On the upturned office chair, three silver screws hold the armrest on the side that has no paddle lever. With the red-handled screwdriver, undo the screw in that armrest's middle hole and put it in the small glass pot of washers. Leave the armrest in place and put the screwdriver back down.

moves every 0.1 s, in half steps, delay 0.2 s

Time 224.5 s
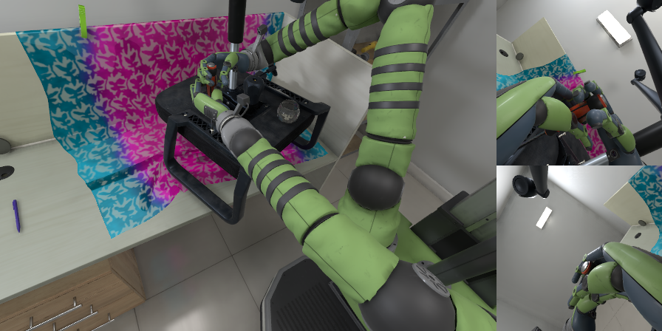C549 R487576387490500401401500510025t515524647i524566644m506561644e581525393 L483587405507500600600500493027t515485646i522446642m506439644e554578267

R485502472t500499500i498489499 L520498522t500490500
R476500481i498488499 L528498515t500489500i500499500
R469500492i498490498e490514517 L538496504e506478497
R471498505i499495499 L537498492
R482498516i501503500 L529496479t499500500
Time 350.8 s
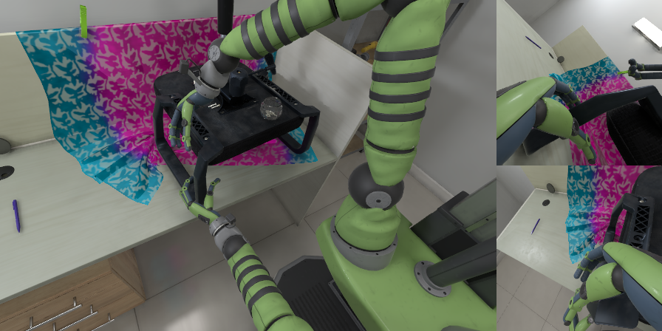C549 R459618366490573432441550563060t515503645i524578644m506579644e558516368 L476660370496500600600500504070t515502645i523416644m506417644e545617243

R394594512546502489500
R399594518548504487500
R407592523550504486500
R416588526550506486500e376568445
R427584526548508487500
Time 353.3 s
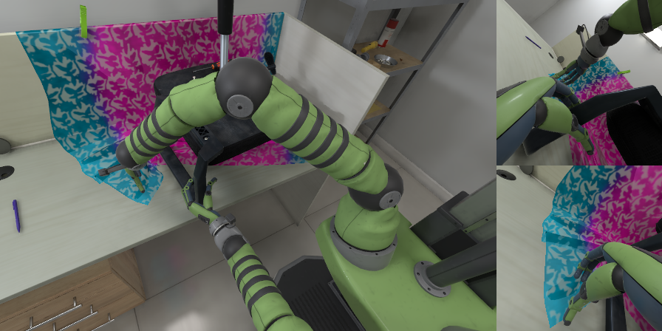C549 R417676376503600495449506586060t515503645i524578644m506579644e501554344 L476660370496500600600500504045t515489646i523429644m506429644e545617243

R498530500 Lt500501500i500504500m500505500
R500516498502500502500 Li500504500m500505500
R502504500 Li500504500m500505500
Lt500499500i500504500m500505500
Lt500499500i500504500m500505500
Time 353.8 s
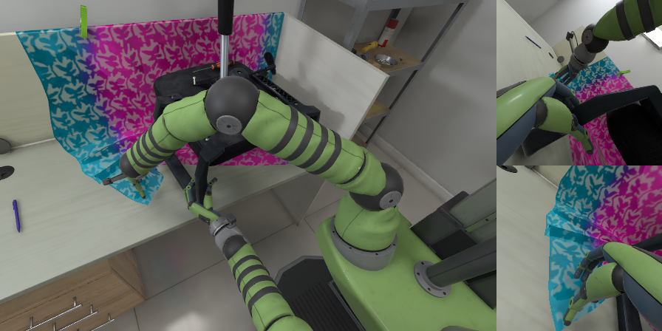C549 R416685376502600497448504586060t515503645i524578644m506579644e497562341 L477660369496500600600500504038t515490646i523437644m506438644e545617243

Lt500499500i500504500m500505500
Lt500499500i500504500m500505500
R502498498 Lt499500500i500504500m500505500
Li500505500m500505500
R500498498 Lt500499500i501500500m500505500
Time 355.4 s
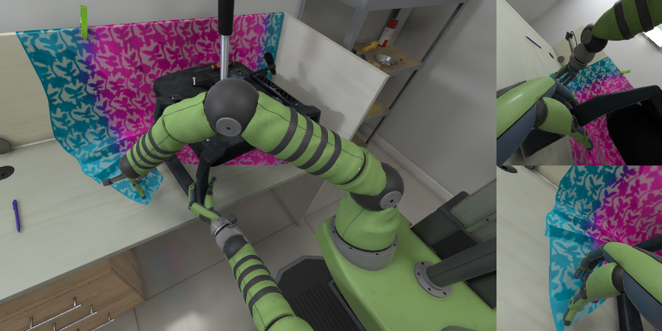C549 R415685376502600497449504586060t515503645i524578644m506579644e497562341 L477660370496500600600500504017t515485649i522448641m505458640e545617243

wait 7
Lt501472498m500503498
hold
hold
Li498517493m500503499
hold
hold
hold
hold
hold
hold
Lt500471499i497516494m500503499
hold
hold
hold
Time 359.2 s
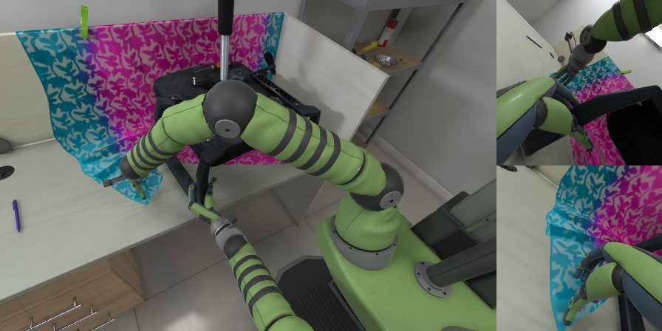C549 R415687376502600497448504586060t515503645i524578644m506579644e496563341 L477660370496500600600499504019t514487648i522447642m505457641e545617243

Lt501472499i497516494m500502499
hold
R502500500
hold
R502502500t500505501i500495500m500495500
hold
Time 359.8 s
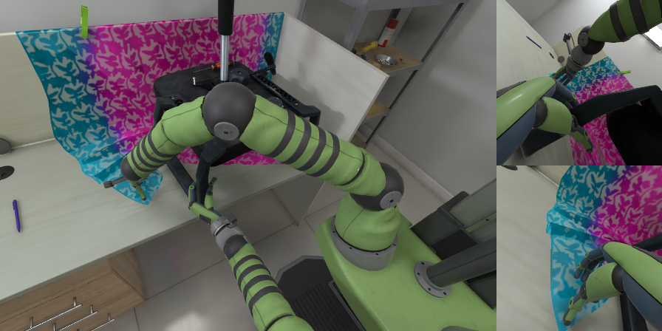C549 R415688376502600497448504586060t515503645i524578644m506579644e496564340 L477660370496500600600500504020t514487648i522447643m505457641e545617243

Rt500505501i500494500m500495500
Rt500504500i500494500m500495500
Rt500504500i500494500m500495500
Rt500504500i500494500m500495500
Rt500505500i500494500m500495500
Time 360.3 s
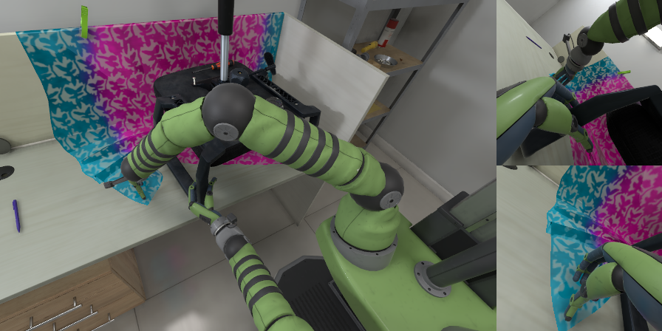C549 R415688376502600497449504586044t515510646i524568644m506570644e496564340 L477660370496500600600500504020t514487648i522447643m505457641e545617243

Rt500505500i500494500m500495500
Rt500505500i500494500m500495500
Rt500505500i500494500m500495500
Rt500505500i500494500m500495500 Lt501473499i498516494
Rt500505500i500494500m500495500
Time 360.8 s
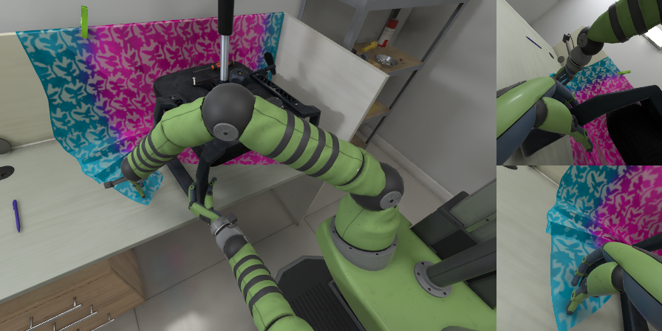C549 R415688376502600497448504586029t515518647i524560644m506563644e496564340 L477660370496500600600500504020t514487648i522447643m505457641e545617243

Rt500505500i500494500m500495500
Rt500505500i500494500m500495500
Rt500505500i499494500m500495500
Rt499505500i499494500m500495500
Rt499504499i500494499m500495500
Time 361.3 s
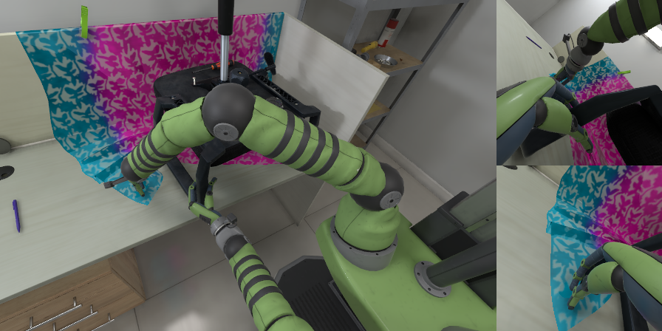C549 R415688376502600497448504586012t515526647i524550644m506555644e496564340 L477660370496500600600500504021t514487648i522446643m505456641e545617243

Rt500504499i500494499m500495500
Rt500505500m500495500
R502500498t500505499i500497500m500495500
Rm500495500 Li499515495m500502500
R502502498t500505500i499502500m500499500
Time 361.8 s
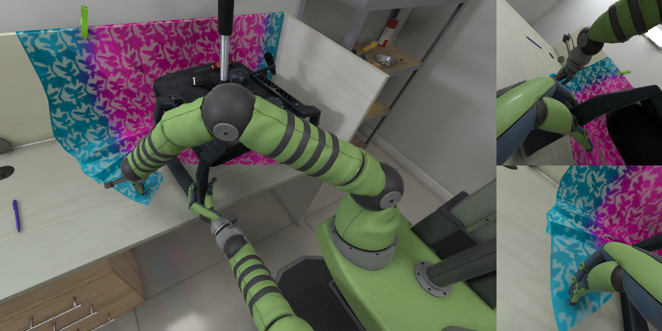C549 R415688376502600497448504586000t515532646i524543644m506546644e496564340 L477660370496500600600500504021t514487648i522446643m505456641e545617243

Rt501504500i498495498m500498499
R502500500t501515499i496489495m500495497
Rt503528496i494482491m499491495
Rt504539491i492478487m499488493
Rt504538491i492480488
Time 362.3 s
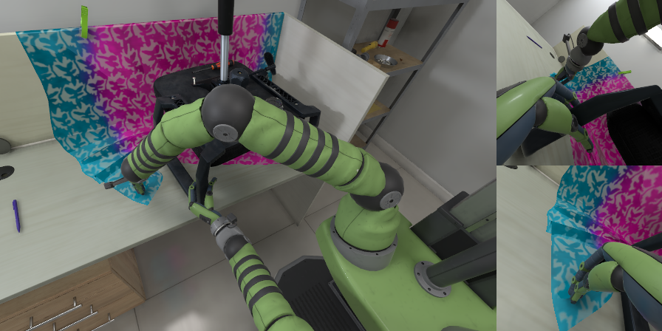C549 R415689376502600497448503586000t514536646i524540644m506544644e495565340 L477660370496500600600499504021t515487648i523446643m506456643e545617243

Rt504535491i493486491m499486492
Rm499484492
Rt503493500i502508502m501499500
Rm502500500
Rt503493499i503506502
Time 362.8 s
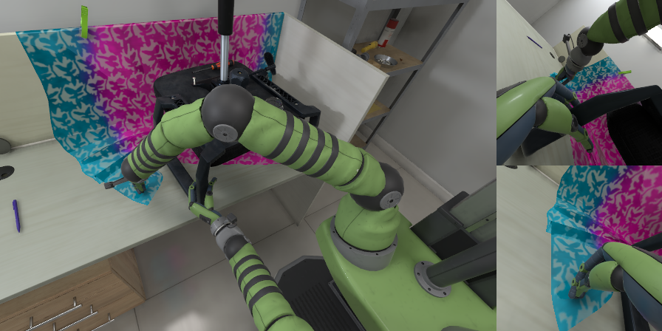C549 R415689376502600497448504586000t513542645i522538642m505546645e495565340 L477660370496500600600499504021t515487648i523446643m506456643e545617243

Rt502494499m499499500
Ri503505502m499499500
hold
Rt501493499i502504502m500499500
Rt500493499i502504502
Ri503504502 Lt502472500i497516494m500503498
Ri503504502m500499500
Rt499493499
Rt499497499i500498501m500494499
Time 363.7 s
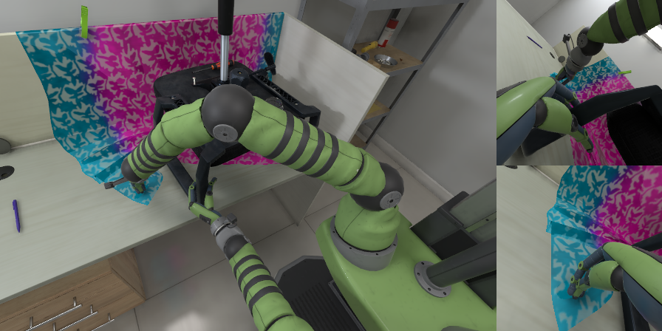C549 R415689376502600497448504586000t514542644i525541643m504548645e495565340 L477660370496500600600499504021t515487648i523446643m506456642e545617243

Rt500511497i496489496m500490496
Rt502526494i492482491m500486494
Rt503533490i491482489m501485492
Ri495480488
Rt508530492i499478487
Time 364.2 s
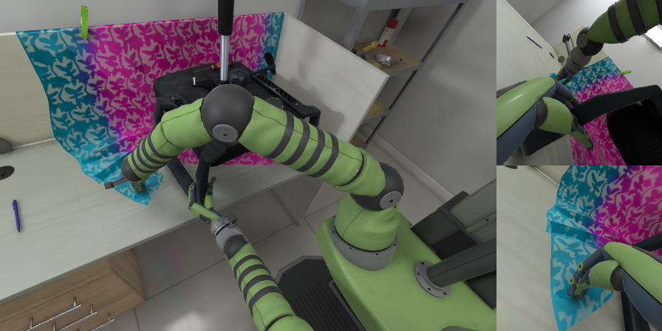C549 R415689376502600497448504586000t513546644i522540644m503543644e495565340 L477660370496500600600499504019t515485649i523446643m506456642e545617243

Rt504489501i505504501m505502499
Rt503488501i504505502m504502500
Rm503502500
Rt501512497i496487495m500490496
Rt502526492i493479489m500486493
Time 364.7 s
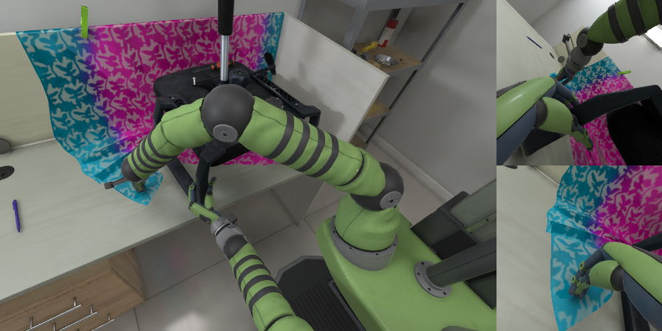C549 R415689376502600497448504586000t515547644i524543644m504545644e495565340 L477660370496500600600499504019t515485649i523446643m506456642e545617243

Rt503529491i492479488m501485492
Rt504527492m502489494
hold
Rt506525493i494481488m502492495
Ri494481489m502495497
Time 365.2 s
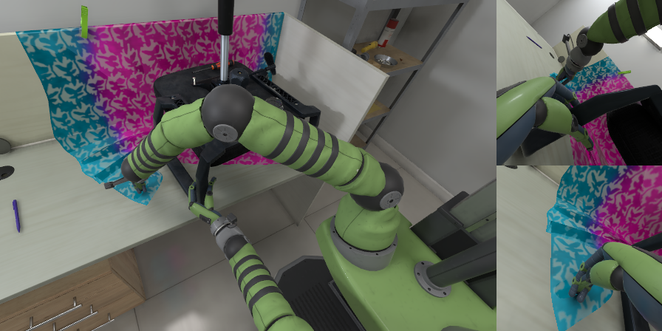C549 R415689376502600497449504586000t512552642i522540643m503538642e495565340 L477660370496500600600499504019t515485649i523446643m506456642e545617243

Rt506521494i494482490
Rt503520493i493483490
Rt501519493 Lt500473499m500502500
hold
Rt501518493i492483491
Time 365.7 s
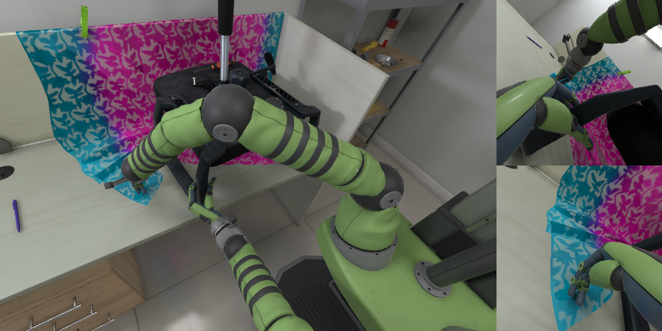C549 R415689376502600497448504586000t517560642i524539642m505530637e495565340 L477660370496500600600499504019t515485649i523446643m506456642e545617243

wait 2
Ri492482490
Rt501517493
R502500498t501513495i493484491m500502501
R502504498t499497500i496493496m501509503
R502506498t499479503i500504499m501515505
R502508500t499473504i500509501m501513505
R502510500
R502510500m501513507
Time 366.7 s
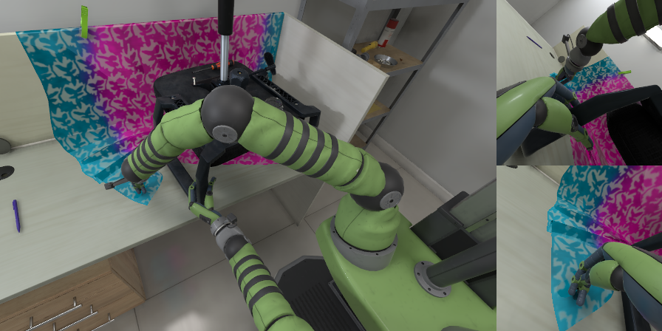C549 R415690376502600497448504586000t516558642i524543642m505531635e495565340 L477660370496500600600499504019t515484649i523446643m506455643e545617243

R502510500
R502510500t499473504
R502512498t500468504i500505502
R502498500t500463503i500506502 L502498500500500500500
R502498498t500458502i500507502
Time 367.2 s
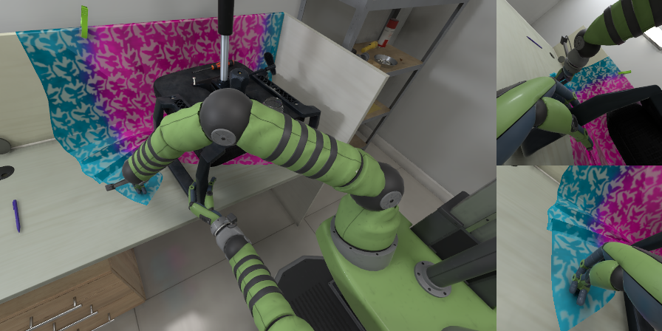C549 R415691376502600497448503586000t515558643i523545642m505531635e494567339 L477660370496500600600499504019t515484649i523446643m506455643e545617243

Rt500454502i500508503
Rt501450500i500506502
Rt501446499i500505501
Rt502445498i500505502
Rt503447498
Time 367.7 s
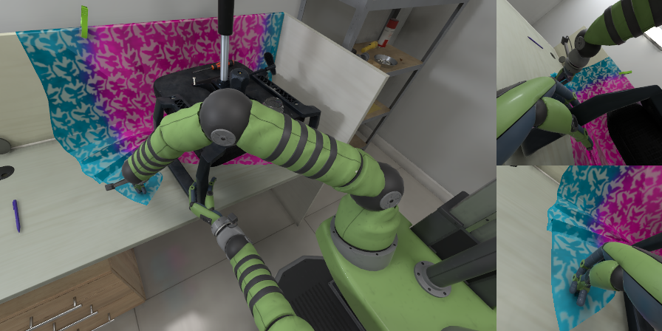C549 R415691376502600497449503586000t515553643i523544642m505530634e495566339 L478660369495501600600499505019t515484649i523445643m506455643e545616243

Rt504447498
R504502498t505448498i501507502
R504506496t507452497m501513507
R504508496
R504510496t508453497
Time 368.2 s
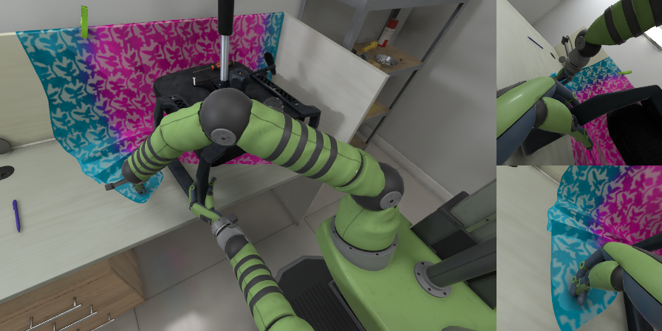C549 R415691377502600497449503586000t514546644i522541641m505531635e495566339 L478660369495501600600499505019t515484649i523445643m506455643e545616242

R503510494t509453496m501514507
R503510490t510453496
R500510484498504500500
R499510476498506500500m501514508
R496510469498508500500
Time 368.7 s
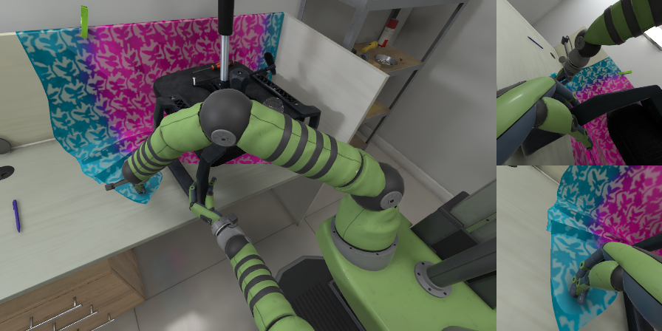C549 R415691376501600498449503586000t514545644i522540641m505532634e495567339 L478660369495501600600499505019t515484649i523445643m506455643e545616243

R494510465500508500500
R492510463500508500500
R492510463500508500500t510453496 Lm500503498
R492510463498508500500
R492510463498508498500
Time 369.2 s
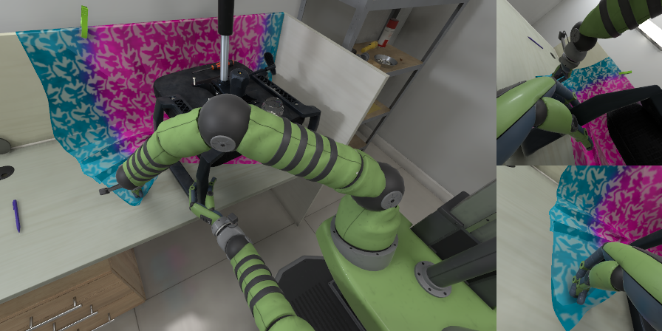C549 R414691372501600498453503588000t514545644i522540641m505532634e494568337 L478660369495501600600499505019t515484649i523445643m506455643e545616243

R492510463498508498500
R492510465498508500500
R494510469498506500500
R497510473498506500500
R498510480m501514508
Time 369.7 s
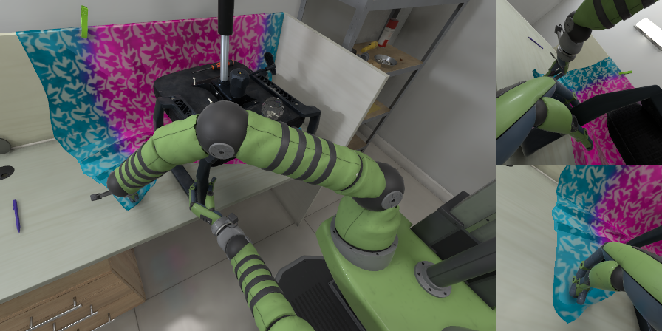C549 R411691366501600497459503591000t514545644i522540641m505532634e493570333 L478660369495501600600499505018t515484649i523445643m506455642e545616243

R500510484
hold
hold
hold
hold
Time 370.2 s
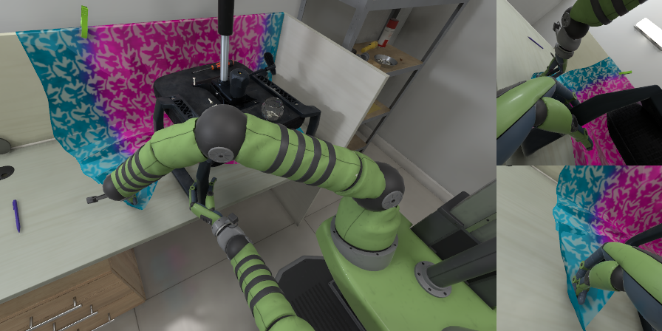C549 R411691364501600497460503592000t514545644i522540641m505532634e493571333 L478660369495501600600499505018t515484649i523445643m506455642e545616242

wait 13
R503512492
R503516492t510452495
R502516486
R500518480498502500500
R498518470498504500500
R495516459498508500500
R494518449498508500500m501514508
R493518443498510500500
R493518439498510500500
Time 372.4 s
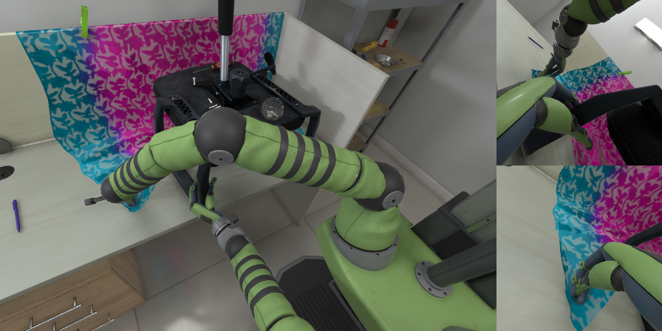C549 R410691363501600498462503593000t514545644i522540641m505532634e492572331 L478660369495501600600499505018t515484649i523445643m506455642e545616242

R491518437498512500500m501515508 Lt502474498m500502499
R493518437498510500500
R493518437496510500500
R495518441496508500500
R494518445496508500500m501515509
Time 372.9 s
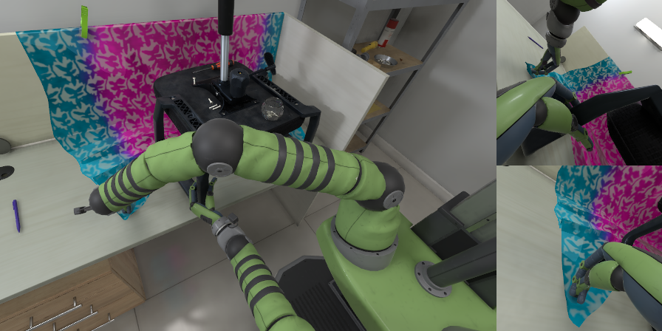C549 R408691355501600498469502595000t514546644i522541641m505533634e492575327 L478660369495501600600499505021t515486648i523445644m506455643e545617243

R496518449
R497518455496504500500
R498518462m501515508
hold
hold
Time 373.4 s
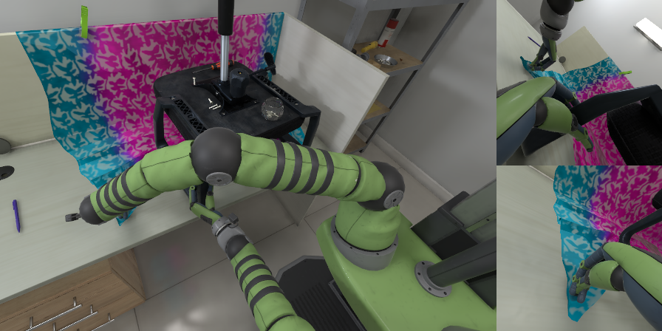C549 R407691350501600499475502597000t514548644i523543641m505535635e491577324 L478660369495501600600499505021t515486648i523445644m506455643e545617242

hold
hold
hold
R501518472
hold
hold
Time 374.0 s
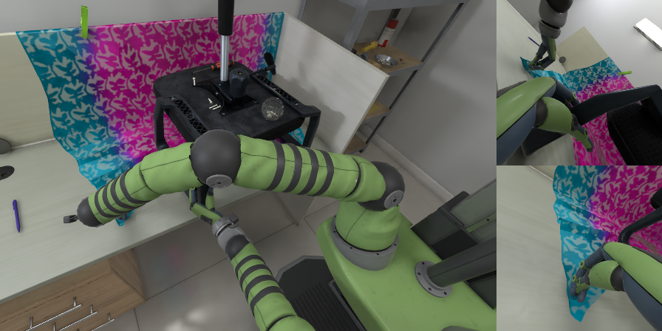C549 R407691349501600499476501597000t514549644i523543641m505535635e491578323 L478660369495501600600499505021t515486648i523445644m506455643e545617242

hold
hold
R502518486 L496498502
hold
hold
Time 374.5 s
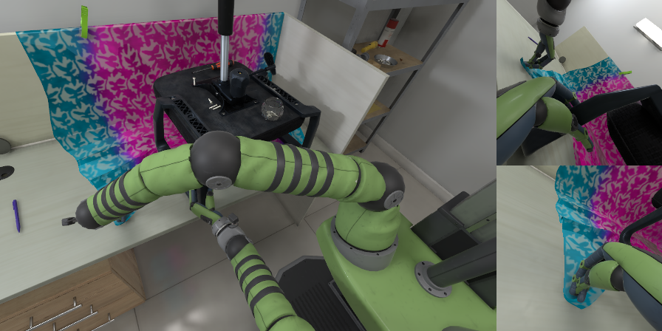C549 R407691347501600498475502597000t515548644i523543641m505536635e491578323 L478660369495501600600499505021t515486648i523445644m506455643e545617242

hold
R504518486
hold
hold
hold
hold
hold
hold
hold
hold
hold
hold
hold
hold
hold
L498498502
hold
hold
hold
hold
hold
hold
Lt501473499
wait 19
R505520489
R505526489
R505530489
R505532489
R506534487
